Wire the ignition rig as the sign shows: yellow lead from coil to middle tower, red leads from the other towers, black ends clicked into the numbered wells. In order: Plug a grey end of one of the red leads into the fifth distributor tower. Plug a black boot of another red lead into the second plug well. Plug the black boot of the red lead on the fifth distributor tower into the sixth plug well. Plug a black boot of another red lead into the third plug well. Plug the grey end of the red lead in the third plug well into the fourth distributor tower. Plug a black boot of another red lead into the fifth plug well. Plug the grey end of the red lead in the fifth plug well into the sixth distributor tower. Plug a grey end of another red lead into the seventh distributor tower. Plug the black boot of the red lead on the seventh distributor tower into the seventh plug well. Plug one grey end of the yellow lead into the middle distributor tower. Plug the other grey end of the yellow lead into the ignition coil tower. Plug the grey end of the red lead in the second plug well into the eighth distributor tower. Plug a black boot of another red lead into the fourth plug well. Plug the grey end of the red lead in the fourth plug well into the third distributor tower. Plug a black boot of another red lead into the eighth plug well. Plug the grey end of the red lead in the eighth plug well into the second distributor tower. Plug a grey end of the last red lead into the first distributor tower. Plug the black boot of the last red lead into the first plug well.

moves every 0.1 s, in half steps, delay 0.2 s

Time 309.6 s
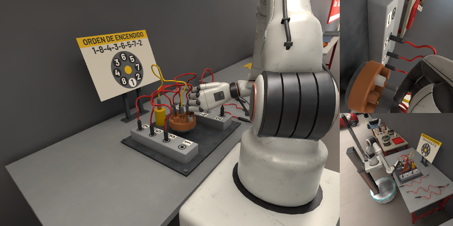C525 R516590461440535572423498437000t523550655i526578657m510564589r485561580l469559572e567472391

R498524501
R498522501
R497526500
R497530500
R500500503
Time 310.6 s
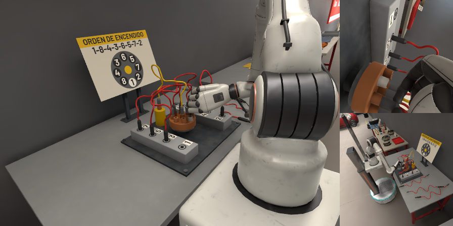C525 R516592461440536572422498437000t520550655i526578657m510564589r485561580l469559572e567473391

R502500499
R500500497t507525486i504478485m500499502r500500502l501499502
Rt505508495i501496494m499499508r500498506l502497504
Rt504493501i498512499m499498515r500497512l501497510
Rt504490502i497515500l500498506
Rt504489502i497515501m500498506
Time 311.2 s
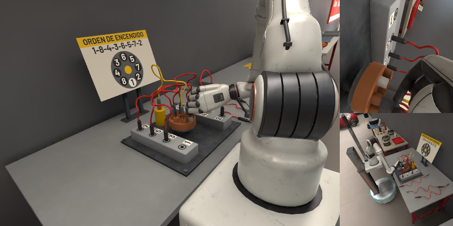C525 R516592461441536572422498437000t521550654i527579656m509563594r486559584l470557575e567473392

R500498494t501494500i499506501m500500503r500500503l500500502
R505496490t500499498
R511494485i500498500r500500502l501500502
R514492480l501500502
R518490475t500501500l501500502
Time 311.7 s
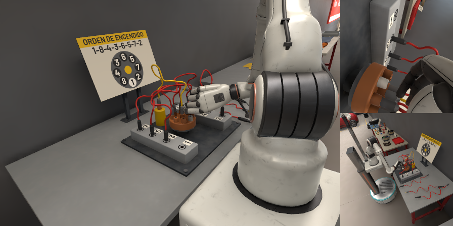C525 R517592460441536572422498437017t524540655i524594657m509561605r486557593l469556582e567472390

R521490472
R514494483
hold
R499500498
hold
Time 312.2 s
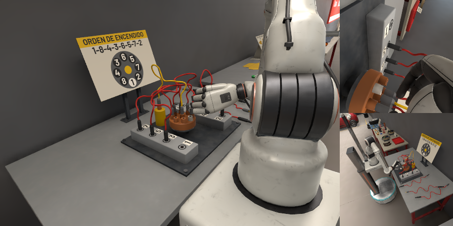C525 R521590455441535572422498437015t525541654i524593656m509561605r486557594l470556584e569470387

R502496496
R514490480
R529482460
R546474443
R555468432
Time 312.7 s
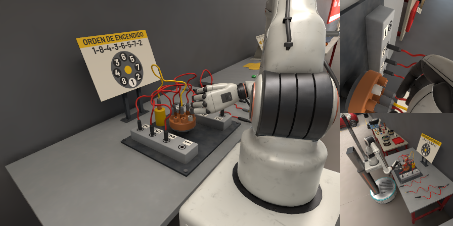C525 R524589452440536572423498437015t525541654i524593656m509561605r486557594l470556584e571468384

R559468427
R558472432
R553492455
R546512477
R533522496
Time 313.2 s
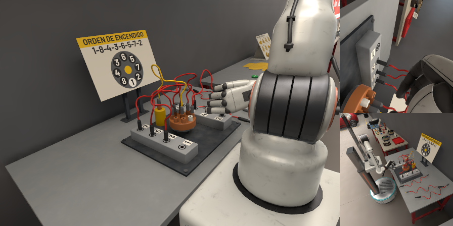C525 R541581434441535572422498437015t525541654i524593656m509561605r486557594l470556584e577462371

R521522506
R510514505
hold
hold
hold
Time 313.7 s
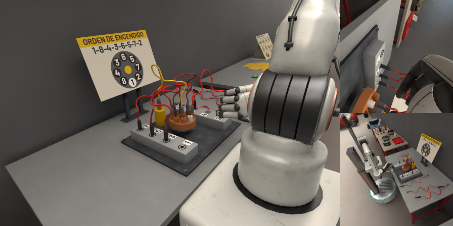C525 R546586433440535572423498437015t525541654i524593656m509561605r486557594l470556584e582466374

hold
hold
R497500500
hold
hold
hold
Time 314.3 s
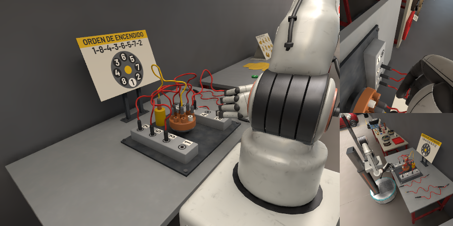C525 R546586434440536572422498437015t525541654i524593656m509561605r486557594l470556584e582465374

B500499500
B500494500
B499487500
B499480500
B498474500
B498468500
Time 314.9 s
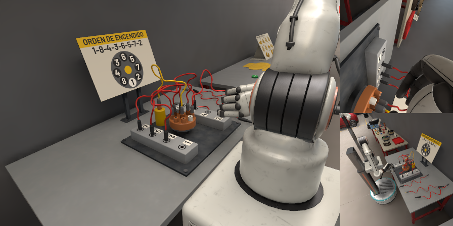C525 R549586437441536572422498437015t525541654i524593656m509561605r486557594l470556584e585465377

B497462500
B497456500
B497451500
B497446499
B496442499
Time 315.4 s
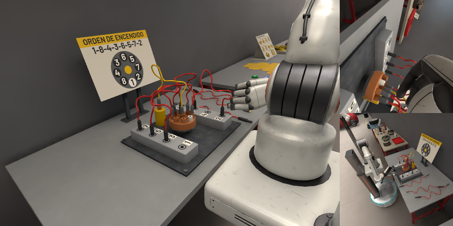C525 R567586455441536572422498437015t525541654i524593656m509561605r486557594l470556584e601465393

B496439500
B496436500
B496433500
B496431500
B495429500
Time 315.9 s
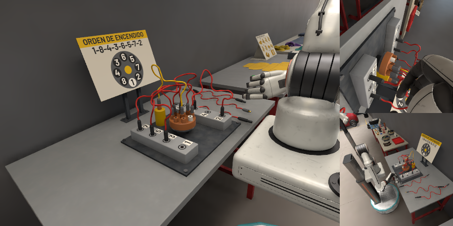C525 R592586481441536572422498437015t525541654i524593656m509561605r486557594l470556584e625465418

B495428499
B495429499
B496430500
B496430500
B496432500
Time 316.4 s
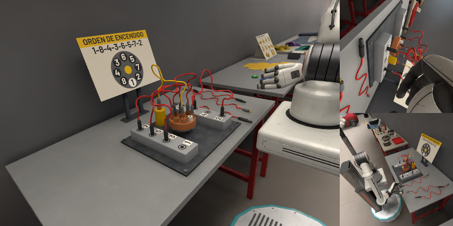C525 R617586506441536572422498437015t525541654i524593656m509561605r486557594l470556584e652465447

B496435499
B496438499
B496441500
B496446500
B497450500
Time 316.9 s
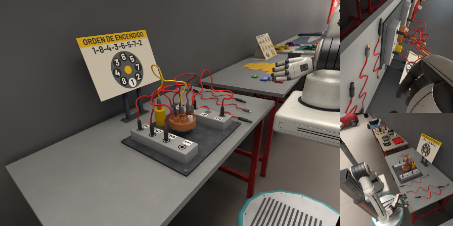C525 R644586534441536572422498437015t525541654i524593656m509561605r486557594l470556584e677465472

B497455500
B497461500
B498466500
B499472500
B499479500
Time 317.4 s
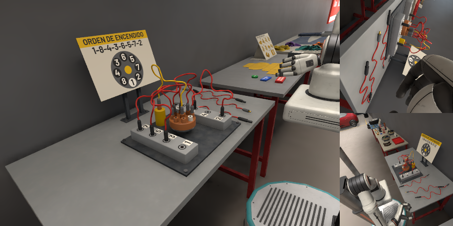C525 R658586549441536572422498437015t525541654i524593656m509561605r486557594l470556584e694465489

B499486500
B499493500
hold
hold
hold
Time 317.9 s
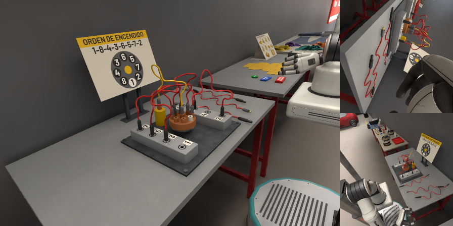C525 R663586554441536572422498437015t525541654i524593656m509561605r486557594l470556584e698465494

hold
R470500489492500494500
R434502478481498484500
R406500467471498478500
R395500461463498472500
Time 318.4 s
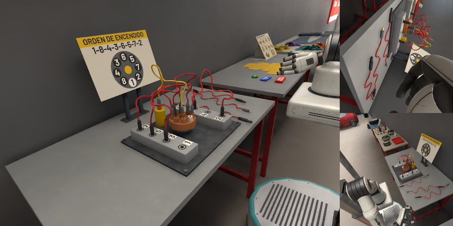C525 R654587551444547568422498437015t525541654i524593656m509561605r486557594l470556584e692462492

R393500458457496468500
R398498458456494470500
R404500458457494471500
R407502456457494471500
R407504453457494471500
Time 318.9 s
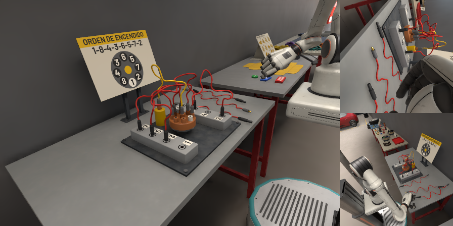C525 R630589540460580544423497436015t524541654i524593656m509561605r486557594l470556584e670452476

R409508449458494470500
R410512440460494469500
R412516434460494469500
R414522424461494467500
R416526414464494467500
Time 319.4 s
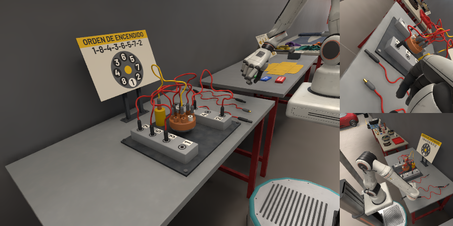C525 R606593523489599507425497434015t524541654i524593656m509561605r486557594l470556584e658453479

R422530409468496469500
R428534406470498471500
R435544406471498472500
R447552411472498477500
R470562431480500486500
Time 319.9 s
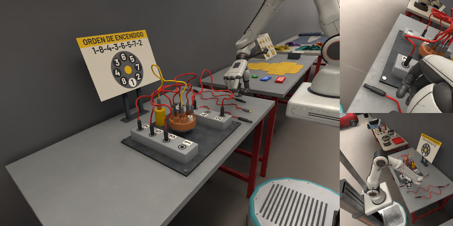C525 R587603497522595479427501431015t524541654i524593656m509561605r486557594l470556584e636462489

R489564454489502493500
R503552476
R507538489
R506520495
R503504497500500503500
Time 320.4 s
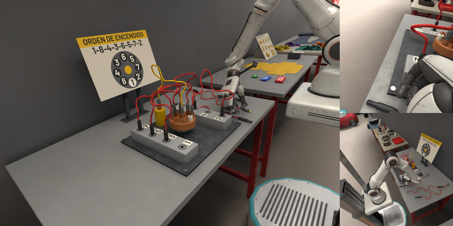C525 R584618485530590470427501431015t525541654i524593656m509561605r486557594l470556584e623472495

hold
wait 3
R503500500
R504498499
R504498499
hold
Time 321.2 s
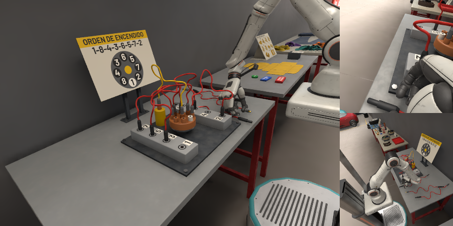C525 R584618485529591469427500431015t525541654i524593656m509561605r486557594l470556584e623472495

hold
R496516495500498500500
R492532488500496500500
R497534487500496500500
R503528492
R508518493
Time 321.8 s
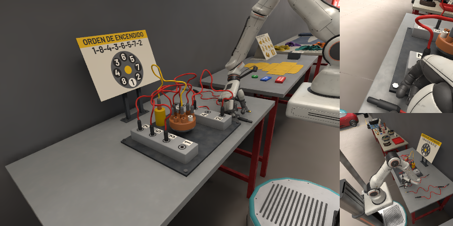C525 R583623483530590470429500430015t524541654i524593656m509561605r486557594l470556584e619476497

R507510496
R506510498
Ri500501502
hold
hold
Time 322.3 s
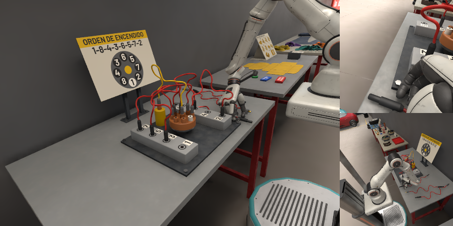C525 R583626482528591469429498430015t525541654i525592655m509561605r486557594l470556584e619477498

Rt500502500i499500502
R506504495t500505500i500497501
R506502495
R506502498i500496501
R504500499t500502500i500496501
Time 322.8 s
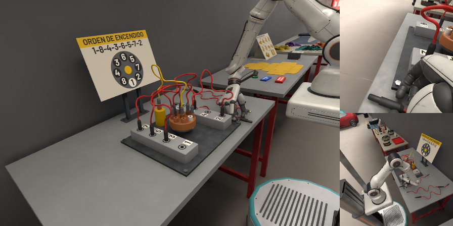C525 R583626482528591469429498430009t525545654i525589656m509561606r486557594l470556584e619477498

Rt500502500
Rt500502500i501495500
Rt500503500i501494500
Rt500503500
R503500500t500503500i500494499
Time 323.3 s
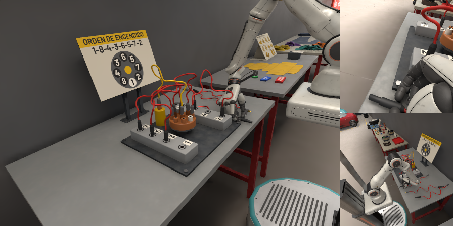C525 R584626482529591470429499430004t525548655i526585657m509561606r486557594l470556584e619477498

Rt500498500i500498500
Rt500502498i500496498m500500498r500500498l500500499
Rt500504498m500500497r500500497l500500498
hold
Rm500500498r500500498l501500498
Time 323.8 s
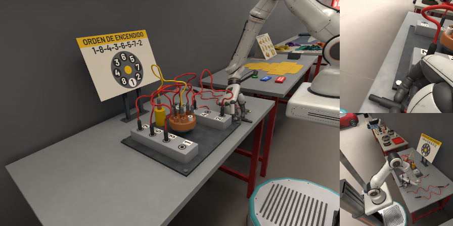C525 R584626482530591470429500430001t524549654i526581656m509561604r486557593l469556583e619477497

Rm500500498r500500498
Rm500500498r500501498l501500498
R502494499m500500498r500501498
R503472500501500502500
R505446503500496506500t501504499i501496499r500500499l500501499
R513430515499486517500t501505498m500500498r500500498
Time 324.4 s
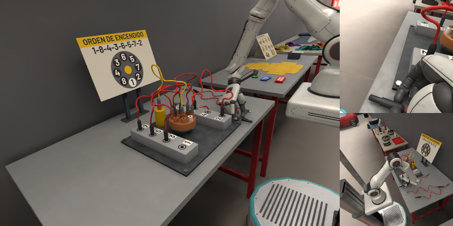C525 R584623482529591470429500430001t524549654i526581656m509562600r486558589l470556580e620475496

R519428526498478531500t501506498i501495498l500501499
R522436531497474539500t501507497i501494497
R522444531497472539500i501493497m500500499
R520452530498470538500t501508497
R518456530498470538500i501492496
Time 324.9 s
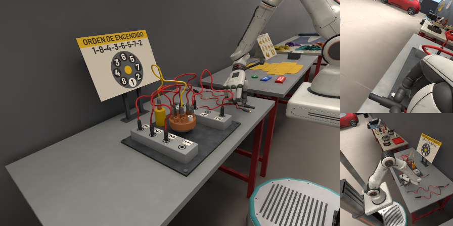C525 R587606489507596473447481417000t524550654i526581657m509562598r486558587l469557579e633465493

R518460530498472538500t501509496
R516462531498472538500t501510496i501491496
R513462531500472540500i502490495
R510462531500470540500t501511495
R506462532500470540500
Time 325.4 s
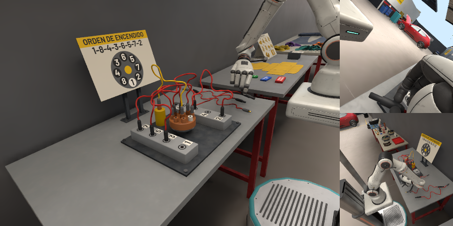C525 R589594497478593471481467408000t524550655i526580657m509562598r486558587l469557579e640463494

R500464531500470537500t501512494i502489494r500501499l501500499
R490466532500470537500
R481468530501470538500t501513494i502488493m500501499
R464474523501468538500
R449482514500468537500t502514493i503487493m500500499r500500499l500500499
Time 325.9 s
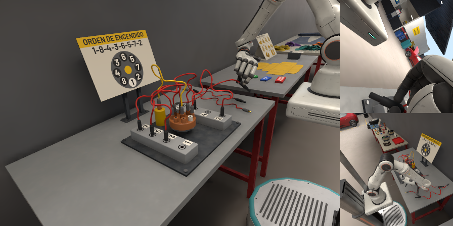C525 R586584505455581462520468408000t525550655i526580657m509562598r486559587l470557578e641465498

R437492504499466535500
R430498492499466535500t502516492i503486492m500500499r499500499
R420502477497466534500
R412504465498464531500i502485491m500500499r500501499
R410506450496464529500t501517491i502484491m500500499l501500499
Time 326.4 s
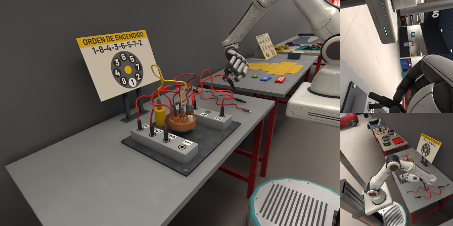C525 R565581503447561442561481423000t525550655i527580657m509562596r486558586l469557577e628475503

R412508441493468529500
R417512434493470529500t502518490i503483490m500500499r500500499
R424522433493472529500
R446538446495480522500t503519490i504482489m500500499r499500499l500501499
R471548467498492513500t502520490m500501498r499501498
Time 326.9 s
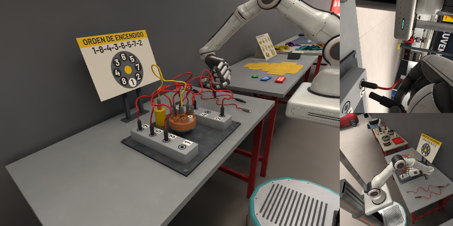C525 R544583487453545424584495446000t525550655i526580657m509562595r486559585l470557577e609488500

R489542484i504481488
R496532493501502502500t502521489i504480488
R500516497l501500499
Rt502522488i503479487
hold
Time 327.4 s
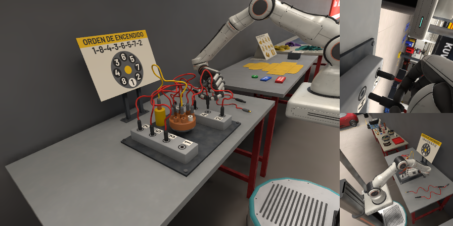C525 R540594481454542422586499449000t525550655i527580657m509563593r486560583l469558575e604496500

Rt503523487i503478486m500500499r500501499
R503498500501500502500t503520490i502481489m500500497r500501497l500501498
Rt502515492i502485492m500501496l500501497
Rt502514493i502487493r500501497
hold
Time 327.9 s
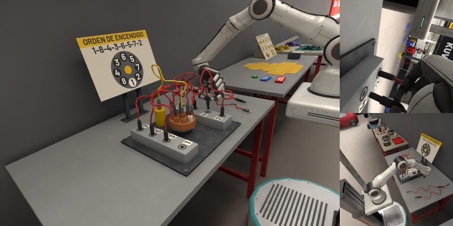C525 R540593481454542422586500449000t525550655i527580657m509564590r486560581l469559573e604495500

hold
hold
hold
hold
hold
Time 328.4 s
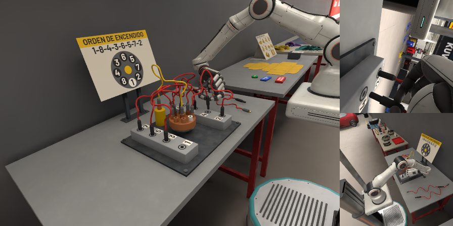C525 R540593481454542422586500449001t525550655i526580657m509564589r486561579l469559572e604495500

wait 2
R503496500497500505500
R504496502492500509500
R506500500491500511500
R506504500491500511500
R503504500
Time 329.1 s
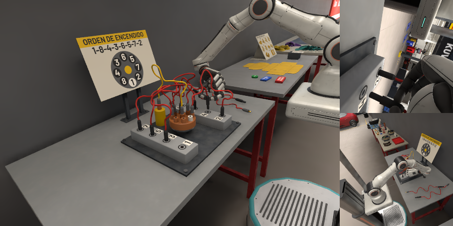C525 R540593481452537420586501449001t525550655i526580657m509564589r486561579l469559572e604496501

hold
Rt501516492i503485492
Ri503486492
Rt501514493
R503500500i503487493
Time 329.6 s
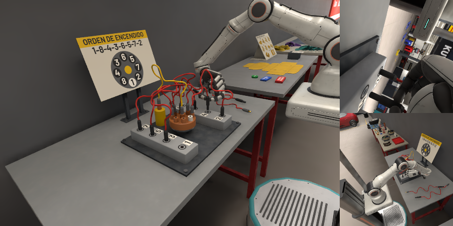C525 R540594481451533419586503449001t525550655i526580657m509564589r486561579l469559572e604497502

R504506499500500503500
R504510499
R503510500
R501508502
R502508499
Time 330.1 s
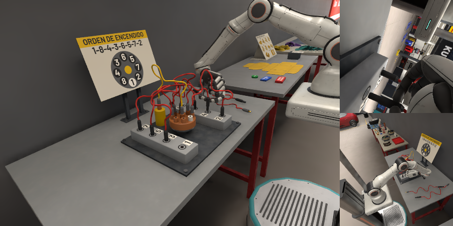C525 R540595481450532419586503449001t525550655i527580657m509564589r486561579l469559572e603499502

R502508499t501515492i501486492
Rt502515492
Rt503518491i502483490
Rt504522489i504480488
Rt505524487i505477486
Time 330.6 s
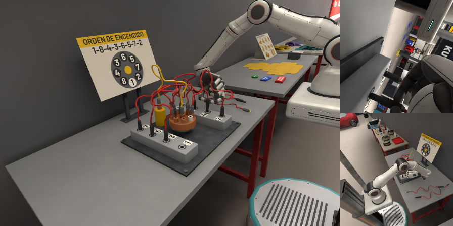C525 R540597481450532419586504449001t523550655i526580657m509564589r486561579l469559572e603500503

R503500497t506528483i506474482
R503494497t506529483i506472481
R504490499
R504486499t505529483i506474482
R503488500t504525486i505477485m500500499r499501499l500501499
Rt503521489i504481488m500501497r499501497l500501498
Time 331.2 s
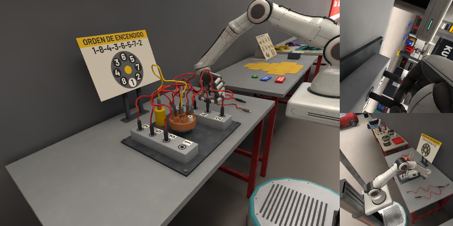C525 R540596481450532419586503449000t524550655i526580657m509564589r486561579l469559572e604498502

Rt503517491i503485491r499502497l500501498
Rt502514493i502487493m500500499r500501499l501500500
Rm500499501r500500501
hold
R502498499497500500500
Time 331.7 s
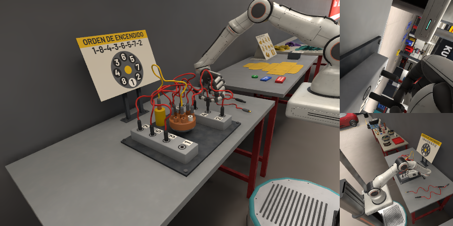C525 R540595481450532419586503449001t524550655i526580657m509565586r485562577l468560570e604498502

R500500500493500498500m500500502r500500501l501499501
R501504502493500498500
R503506500t503517491i503484491
R502508499t503520489i504481488
R502508499t504523487i505479486
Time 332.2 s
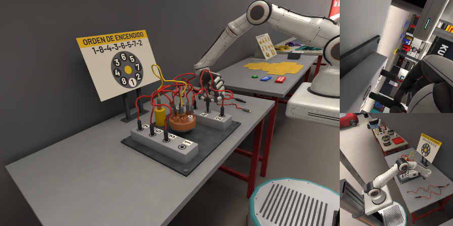C525 R540596481451530418586500449001t524550655i526580657m509564589r486561579l469559572e603501503

R503506500t503519490i504483490m500500499r500501499l500501500
R503502500t502514493i502487493
hold
Rt501517491i498483489l501499500
Rt503516492i503484491
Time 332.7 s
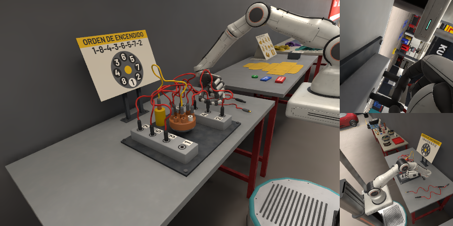C525 R540597481451529418586500449000t524551655i526581658m509564588r486562579l468560571e602502503

Rt503514493i503487493
Rr499500500
Rm500500501
hold
hold
